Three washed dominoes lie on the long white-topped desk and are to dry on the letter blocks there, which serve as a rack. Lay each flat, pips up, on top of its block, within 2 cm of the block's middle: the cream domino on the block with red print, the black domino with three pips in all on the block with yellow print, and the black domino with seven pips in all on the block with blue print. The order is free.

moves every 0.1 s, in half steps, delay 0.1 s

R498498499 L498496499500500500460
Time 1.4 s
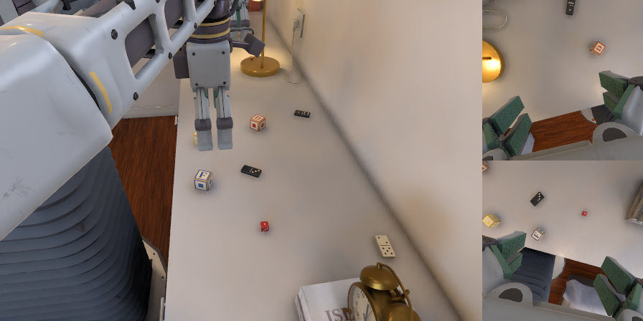C541 R490572355499600499511499401112e455527262 L499571469500600500512500401112e410527513

R493498491 L508498494500498500460
R485498478501500498500 L523502489501492498460
R469496455 L549514477501480498464
R455498431 L575526468500466500500
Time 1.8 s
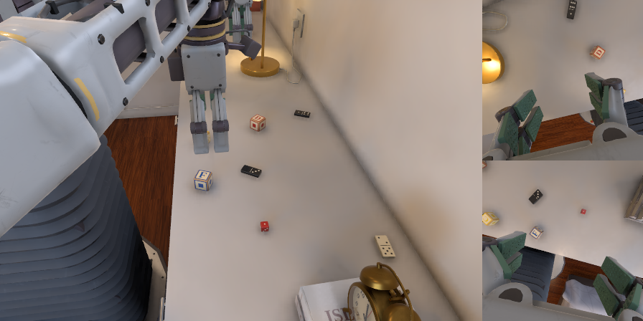C541 R488572352500600500511500401112e453527260 L503572468500600500516500401070e412527512

R443498411 L595540460500454500500
R436498401 L602552458501442498500
R433498402 L600562459501434498500
R433498408 L594570464501430498500
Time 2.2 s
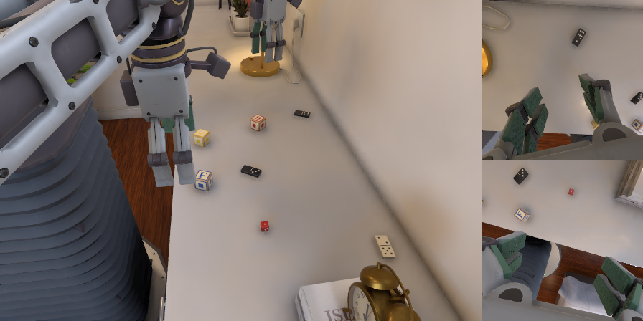C541 R476572334501600500511500401112e440530244 L523582460499600500550500413064e427528500

R446498425 L585576469501434498500
R464498451 L575580474501440496500
R480498474499500502500 L566582481501446496500
R490498488 L557580489499454496500
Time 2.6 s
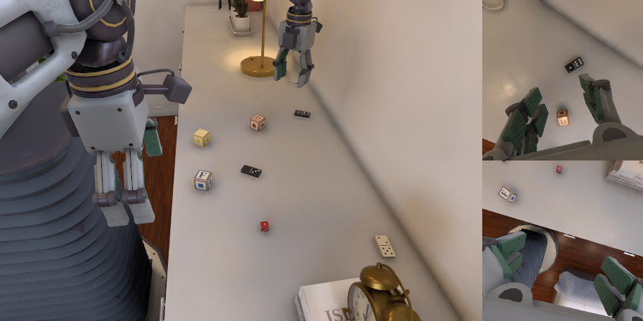C541 R467572320501600500511500401112e423534232 L540598454499600500583501444064e442535483

L544572495499464497500
R496496501 L528554499501478498500
L515534501501488496500
L504514501
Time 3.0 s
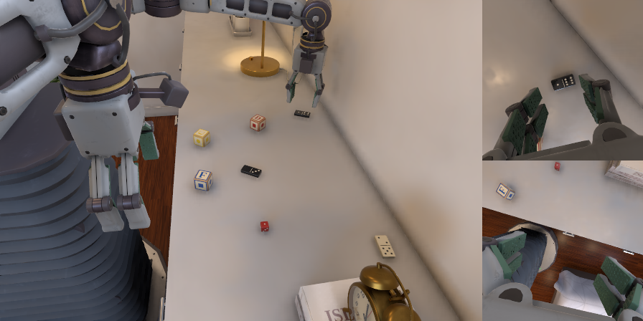C541 R466572319500600500511500401112e421534231 L549612452499600500593501464064e450543469

L497502501501498498500
hold
hold
hold
hold
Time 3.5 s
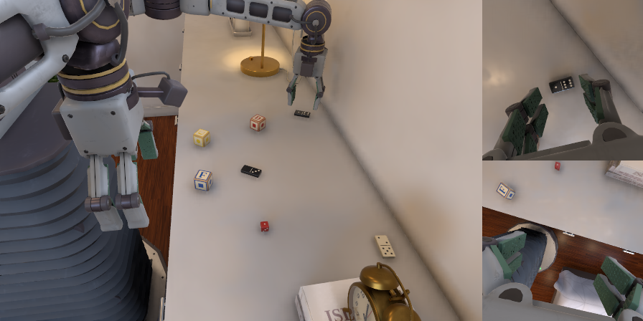C541 R466572319500600500511500401112e421534231 L550613452500600500594500466064e450544467

L495494502
R497494503 L492494504
hold
hold
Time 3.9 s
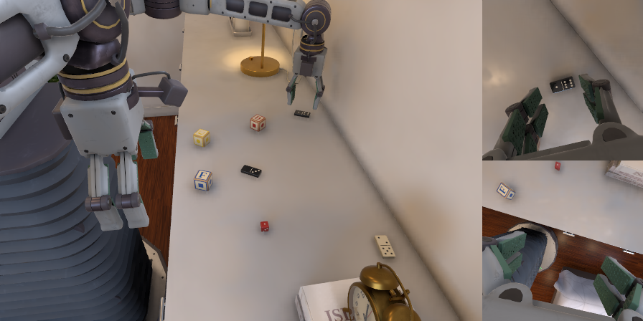C541 R466572319500600500511500401112e422534231 L549613453500600500594500466064e450544468

hold
L497504501
L499514504
L501526504
L501532504
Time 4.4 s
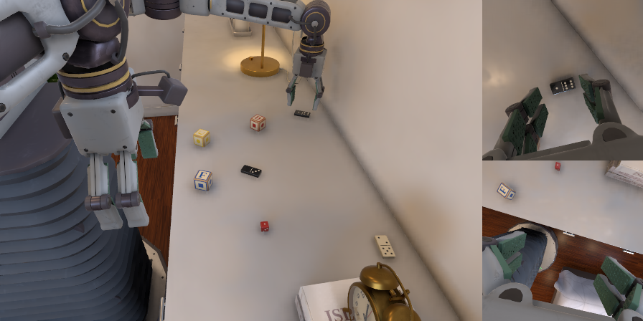C541 R466572319500600500511500401112e422534231 L550615453500600500594500466064e450545468

L499530504
L497524501
L496514501498502499500
L496506501
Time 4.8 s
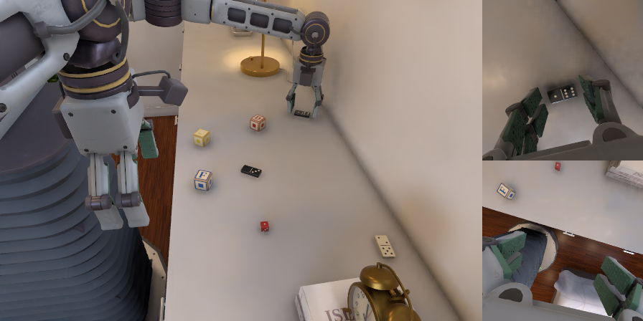C541 R466572319500600500511500401112e422534231 L550621453500600500594500466064e451548465

L495500502
hold
hold
hold
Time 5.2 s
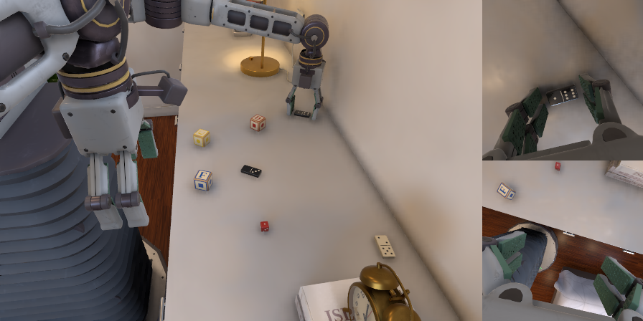C541 R466572319500600500511500401112e422534231 L550623453500600499594500465064e451549465

L496498501500498500477
hold
L496496501500500500500
hold
hold
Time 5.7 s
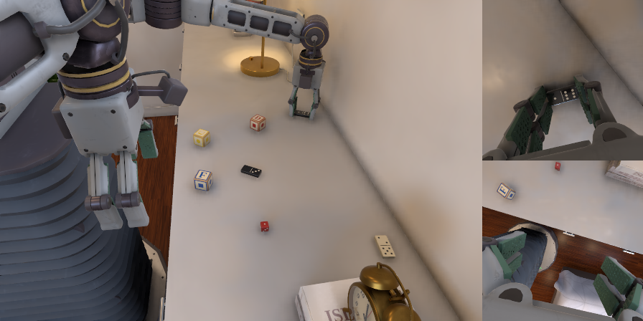C541 R466572319500600500511500401112e422534231 L550623453500600499594500465047e451549465

hold
hold
L496498501500500500490
hold
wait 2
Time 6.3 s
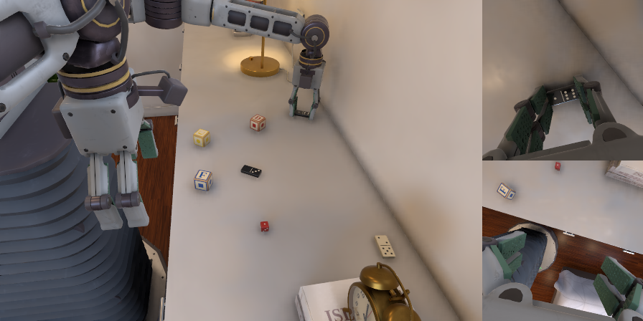C541 R466572319500600500511500401112e422534231 L550623453500600500594500465047e451549465

hold
hold
L491478501501500498500
L486460497501502498500
L474446489501508498500e492464533
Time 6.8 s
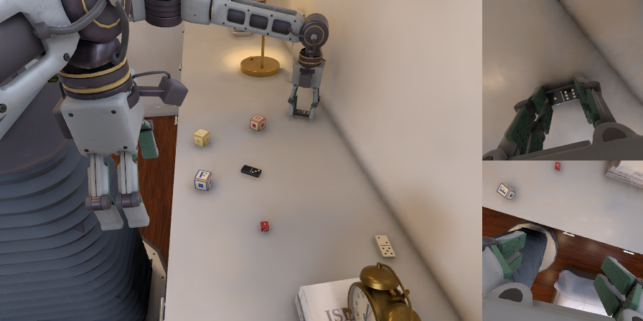C541 R466572319500600500511500401112e422534231 L550621453500600500594500465047e450548466

L460446475500514500500e488464540
Re502494501 L453444466500518500500
L442448454499524502500
L436448441499532502500
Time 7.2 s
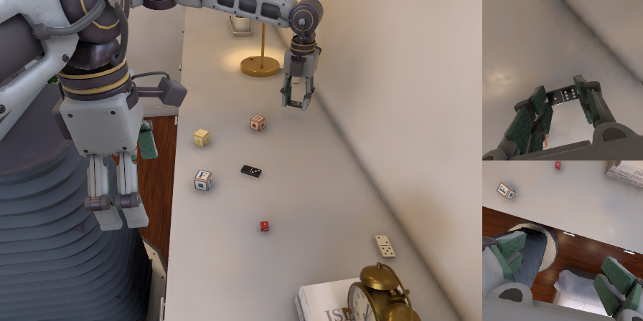C541 R466572319500600500511500401112e421534231 L542610447501600501589499455047e446540477

L426458427499542502500
L418464415499552502500
L411468404501558503500
L409474399501562503500
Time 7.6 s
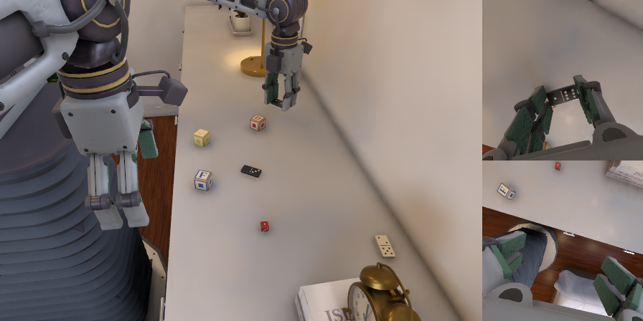C541 R466572319500600500511500401112e421533231 L527602431501600500571499429047e441534485

L409480397499566502500
L409486397499568502500
R497498501 L408492395499566502500
L409496393499564502500
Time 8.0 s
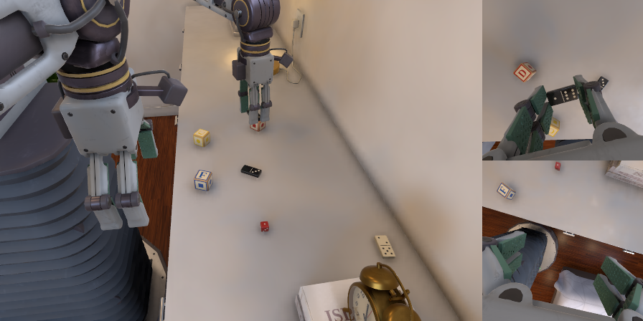C541 R466572319500600500511500401112e421533231 L508598410501600501531500405047e441532485

L410500396499560502500
L412504396499554502500
L420510403499546502500
L432516418499536502500
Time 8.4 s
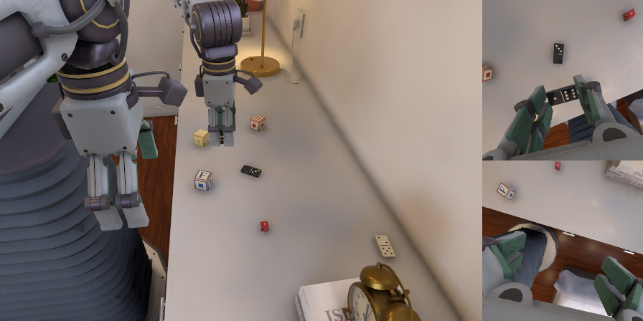C541 R466572319500600500511500401112e421533231 L490599388501600501490501401047e445532479

L447518441500524500500e518504462
L464520464498516499500
L481514481
hold
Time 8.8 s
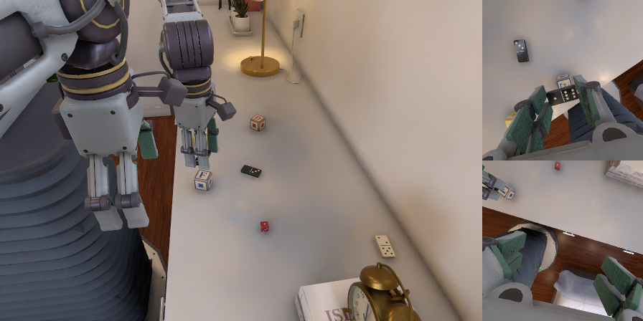C541 R466572319500600500511500401112e422533231 L481604376501600500473501404047e448533471

L497500501500500500500
hold
hold
hold
hold
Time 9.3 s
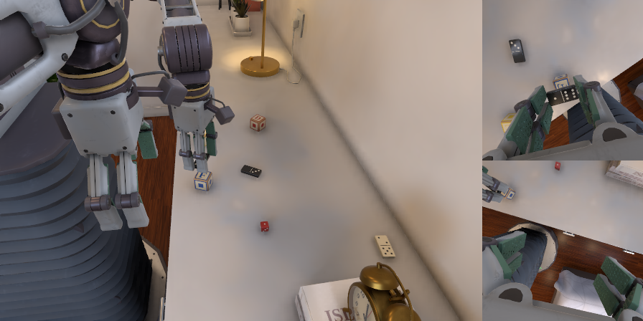C541 R466572319500600500511500401112e421533231 L480604375500600500473500404047e449534470

L499496502
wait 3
L497508501
L497522503499502502500
L497532503
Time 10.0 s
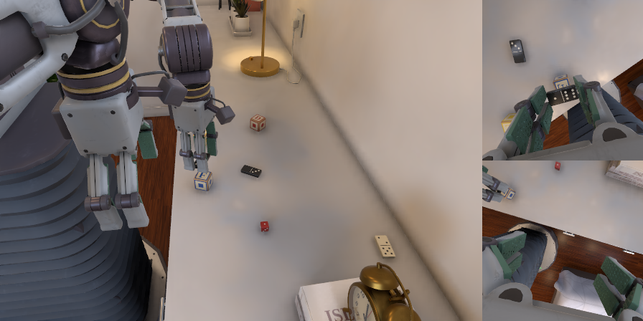C541 R466572319500600500511500401112e421533231 L480605375500600500473500404047e449534470

L499532502
L497528501
L497522501
L497514501
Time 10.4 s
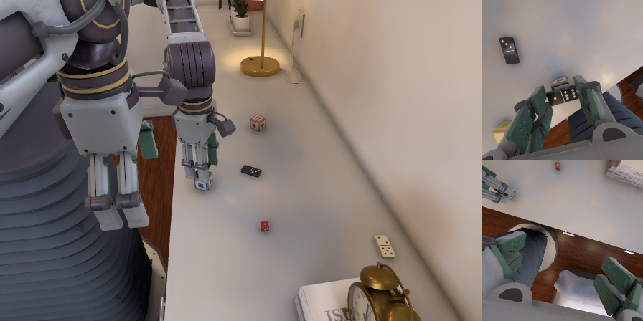C541 R466572319500600500511500401112e421533231 L480612376499600500472500404047e449537470

L497508501
hold
hold
L497498501498500499513
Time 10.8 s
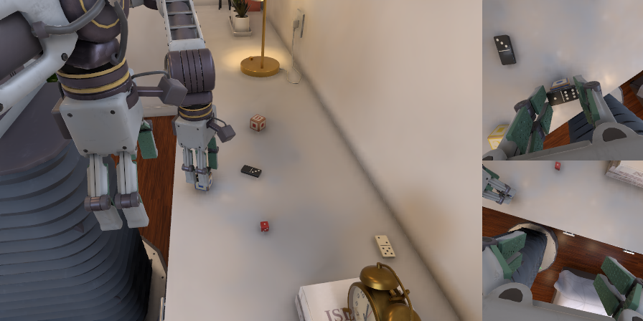C541 R466572319500600500511500401112e421533231 L480614376500600500472500404047e449539470

hold
hold
hold
L499494502
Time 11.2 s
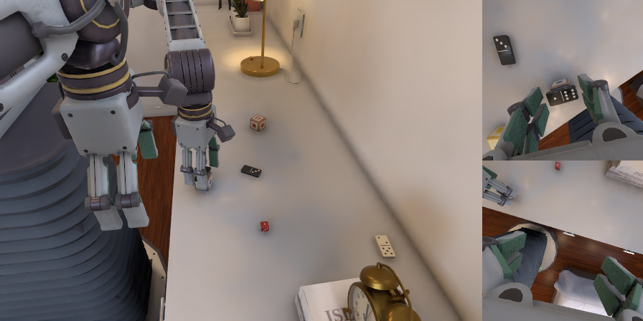C541 R466572319500600500511500401112e421533231 L480614376500600499472499404060e449539470

L499480504
L502462505501500498500
L525440513501504498500
L553432523500508500500
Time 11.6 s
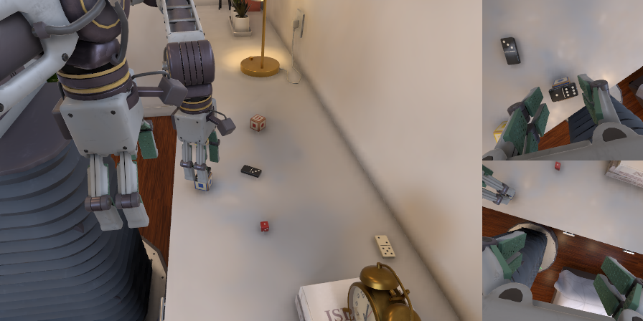C541 R466572319500600500511500401112e421533231 L481610376500600500472500404060e449537471

L586460537500514500500
L605502546500518500500
L596536541500518500500
L572548530500514500500
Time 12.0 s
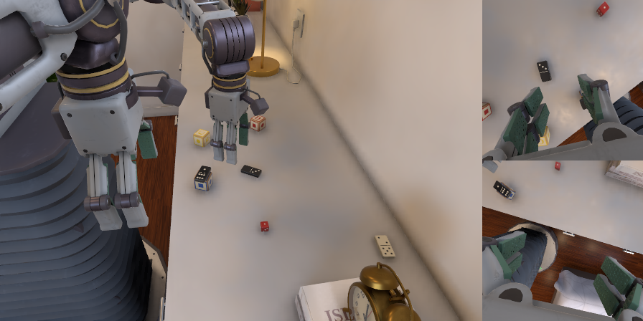C541 R466572319500600500511500401112e421533231 L500604384500600500462499407060e449535471

L540546519501510498500
L516532510
L501516503
L499504502
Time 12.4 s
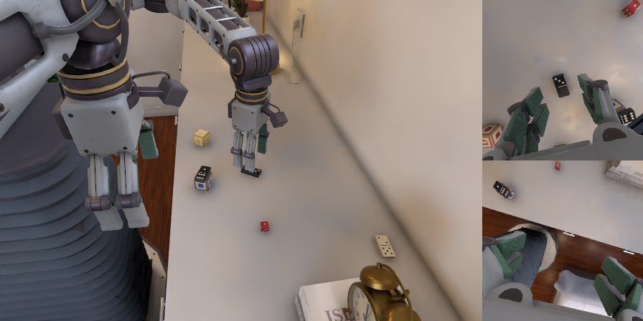C541 R466572319500600500511500401112e421533231 L508613387500600500457500410060e450540469

hold
hold
L499506502
L499514502
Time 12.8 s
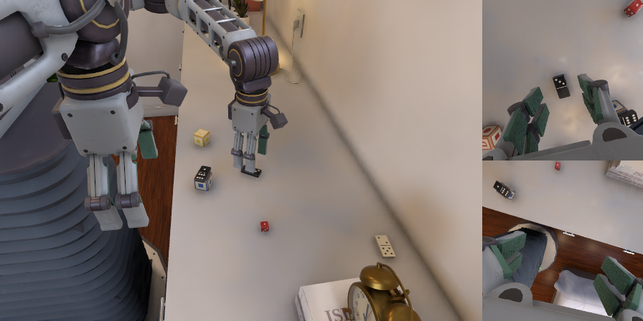C541 R466572319500600500511500401112e421533231 L508614387500600500457500410060e450541469

L499524502
L501530503e503508491
L499528502e503506491
L499520502e503508492
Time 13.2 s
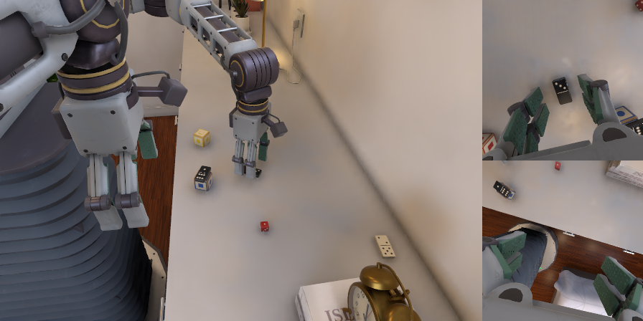C541 R466572319500600500511500401112e421533231 L508620387500600500457500410060e450542468

L497514501e502510494
L497506501e502510494
L497500501
hold
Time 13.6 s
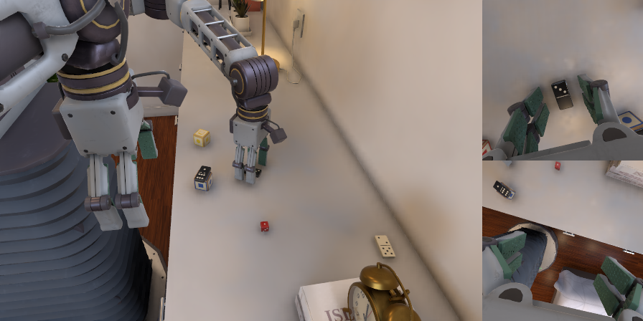C541 R466572319500600500511500401112e421533231 L508622387500600500457500410060e450544467

hold
hold
L499496502500500500460
L497496501500500500460
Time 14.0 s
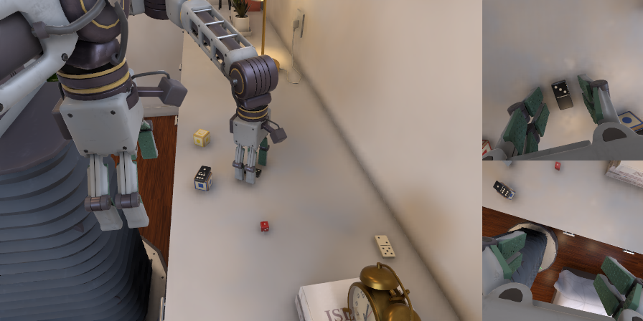C541 R466572319500600500511500401112e421533231 L508623387500600500457500410060e450544467

L497498501500500500460
L497498501500500500470
hold
hold
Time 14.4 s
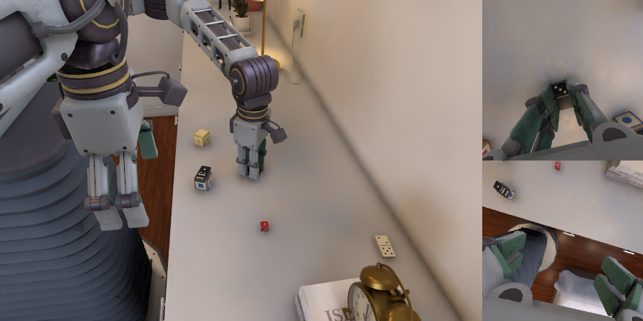C541 R466572319500600500511500401112e421533231 L508623387500600500457500410023e450544467

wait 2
L497480501498500499490
L494460504
L486432514500502500500
L471414528
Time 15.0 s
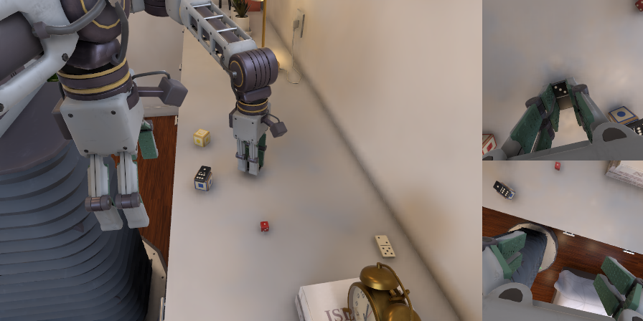C541 R466572319500600500511500401112e421533231 L508618388500600499457499410023e450542468

L448412549500504500500
L428426572500504500500
L414450586500504500500
L411472587501504503500
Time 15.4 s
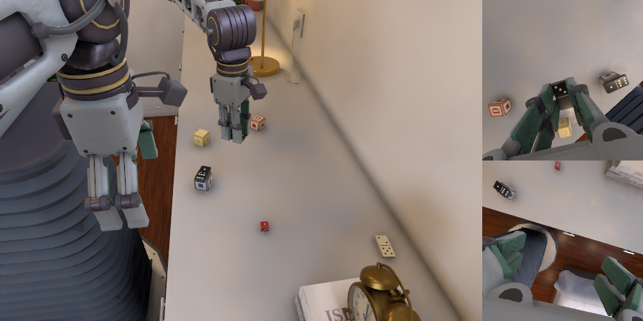C541 R466572319500600500511500401112e421533231 L496601399502600499454500411023e443535482

L422496576501504503500
L438512561501504503500e450500556
L458522540
L477522522
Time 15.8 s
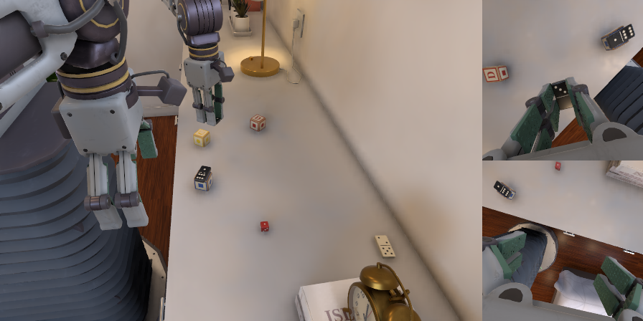C541 R466572319500600500511500401112e421533231 L482601413501600499452500412023e430533498

L490512509
hold
L497498501
hold
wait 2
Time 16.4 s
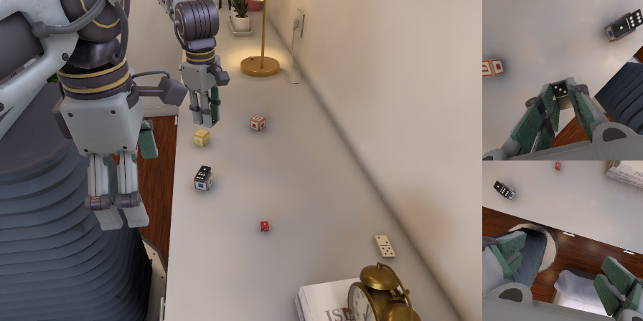C541 R466572319500600500511500401112e421533231 L480604415501600500452500412023e428534501

L492502504
L485508507501500503500
L481518512
L481524512
L483528511
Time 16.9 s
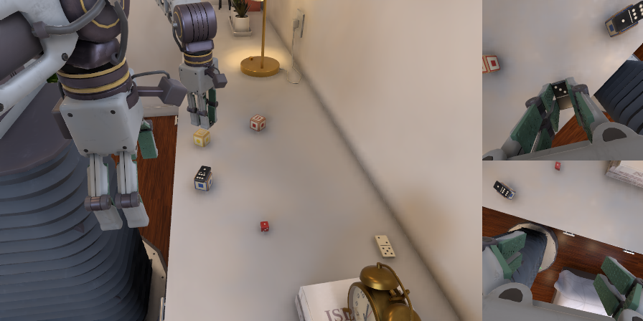C541 R466572319500600500511500401112e421533231 L478606416499600500452500412023e427535502

L487526506
L492520504
L497514503
L497510501
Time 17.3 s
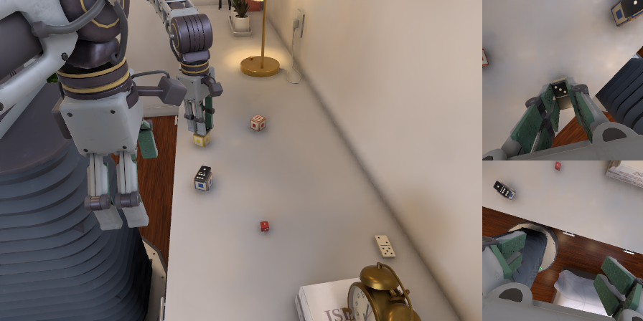C541 R466572319500600500511500401112e421533231 L476612417499600500452500412023e426538503

L497506501
hold
hold
hold
